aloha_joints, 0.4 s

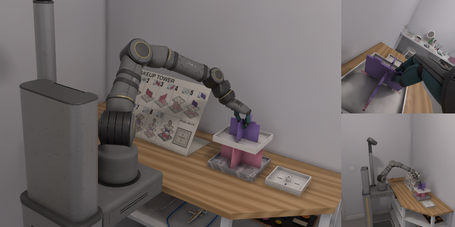R joints -33 43 -60 93 0 37 87, 555 -192 184, 31 -4 -95, -3 -100 3, 0, tips 12 32 104, 18 42 105, 3 43 105. Torso joints 568. Base. Camera -760 -715 736, 78 51 -36, 56 -82 6
[-0.573, 0.746, -1.041, 1.623, 0.008, 0.652, 1.518, 0.00, 0.012, 0.032, 0.104, 0.018, 0.042, 0.105, 0.003, 0.043, 0.105, 0.568, 0.000, 0.000, 0.000]

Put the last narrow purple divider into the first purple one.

[-0.570, 0.760, -1.034, 1.635, 0.014, 0.632, 1.524, 0.00, 0.019, 0.071, 0.078, 0.014, 0.011, 0.084, 0.005, 0.029, 0.097, 0.568, 0.000, 0.000, 0.000]
